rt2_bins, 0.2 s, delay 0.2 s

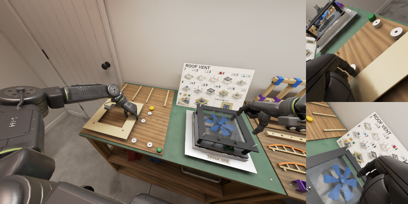R 436 -246 239, 0 0 -100, 94 34 -1, 46, tips 13 -1 104, 13 79 106, 5 37 62, -8 34 56, -17 33 50. L 485 251 41, 0 0 -100, -1 100 0, 33, tips 13 -8 105, 13 -70 105, 6 -37 57, -8 -34 51, -18 -33 46. Base. Camera 133 22 543, 71 19 -68, 26 -97 0

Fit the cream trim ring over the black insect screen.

0 128 128 128 128 128 128 108 128 128 128 128 128 128 128 128 128 128 128 128 128 128 128 133 130 128 128 128 143 198 128 128 128 128 128 128 128 128 127 128 127 127 128 128 128 128 128 128
